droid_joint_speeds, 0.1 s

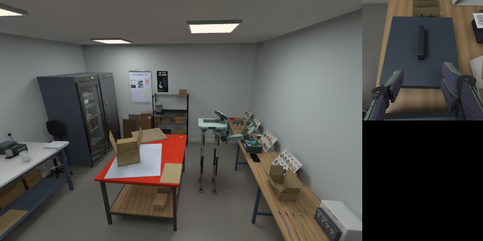R joints 36 109 -81 93 -52 63 -30, 736 273 1026, 4 63 -77, 100 -6 0, 56. Torso joints 618. Base. Camera -295 -2616 2255, -8 94 -33, 100 8 0

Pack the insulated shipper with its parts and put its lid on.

[-0.53, 0.00, -0.21, -0.20, -0.17, -0.26, 0.26, 0.53, 0.000, 0.000, 0.000, 0.00]
